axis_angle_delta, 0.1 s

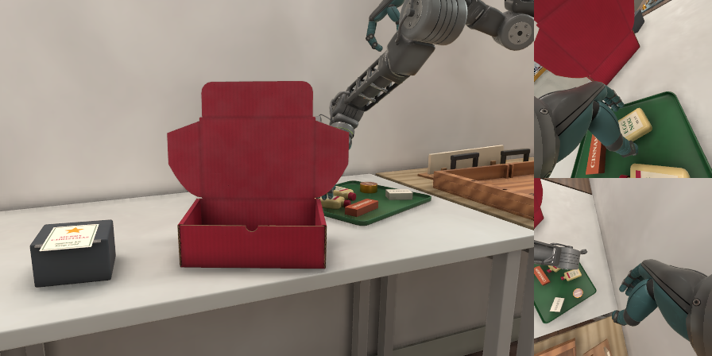R 357 -60 1211, -24 -9 -97, 91 33 -26, 40, tips 15 19 124, 21 74 125, 4 75 125, -12 75 122. L 352 247 847, 0 0 -100, 24 -97 0, 76, tips 15 -2 124, 21 -92 125, 4 -93 126, -12 -93 121. Base. Camera -302 1226 1145, 64 -74 -22, -76 -66 -1

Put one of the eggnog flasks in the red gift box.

right position: 0.1 -0.1 0.0; gripper: 4.0; thumb: -0.1 -0.1 0.0; index: 0.0 0.0 0.0; middle: 0.0 0.0 0.0; ring: 0.0 0.0 0.0
left position: 0.0 0.1 -1.9; rotation: 0.17 -0.90 -0.40 0.1; gripper: 7.6; thumb: 0.0 0.0 0.0; index: 0.0 0.0 0.0; middle: 0.0 0.0 0.0; ring: 0.0 0.0 0.0
base: 0.0 0.0 0.0
